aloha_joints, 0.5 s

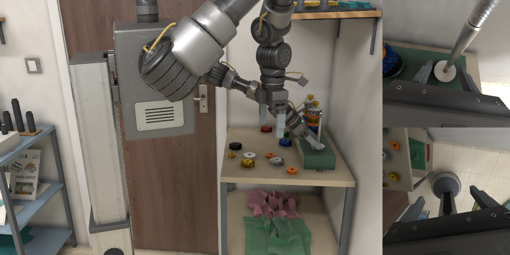R joints 134 0 -134 130 -32 12 -152, 377 -89 298, 0 0 -100, 0 -100 0, 110. L joints 59 34 -84 76 -20 -23 -99, 709 193 90, 67 -32 -67, -44 -90 0, 64. Torso joints 884. Base. Camera -36 -998 670, 18 92 -35, 98 -20 -4
[1.032, 0.591, -1.466, 1.335, -0.345, -0.400, -1.729, 0.58, 2.340, 0.006, -2.333, 2.271, -0.564, 0.215, -2.649, 1.00, 0.884, 0.000, 0.000, 0.000]

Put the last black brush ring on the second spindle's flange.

[0.960, 0.812, -1.463, 1.652, -0.297, -0.525, -1.702, 0.63, 2.340, 0.006, -2.333, 2.272, -0.564, 0.215, -2.648, 1.00, 0.884, 0.000, 0.000, 0.000]
